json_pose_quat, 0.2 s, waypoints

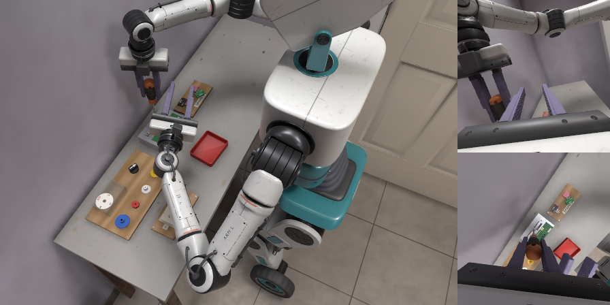R 525 81 988, 6 1 -100, -88 -48 -6, 33. L 430 46 1019, 37 -93 5, -91 -37 -20, 46. Base. Camera -59 656 1887, 25 -47 -85, -88 -47 -1
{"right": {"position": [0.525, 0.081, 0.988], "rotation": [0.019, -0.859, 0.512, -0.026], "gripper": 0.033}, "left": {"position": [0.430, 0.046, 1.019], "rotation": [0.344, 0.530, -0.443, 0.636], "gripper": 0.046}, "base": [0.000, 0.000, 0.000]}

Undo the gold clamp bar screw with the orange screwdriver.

{"right": {"position": [0.526, 0.082, 0.985], "rotation": [0.010, -0.955, 0.297, -0.027], "gripper": 0.000}, "left": {"position": [0.430, 0.046, 1.018], "rotation": [0.345, 0.530, -0.442, 0.636]}}
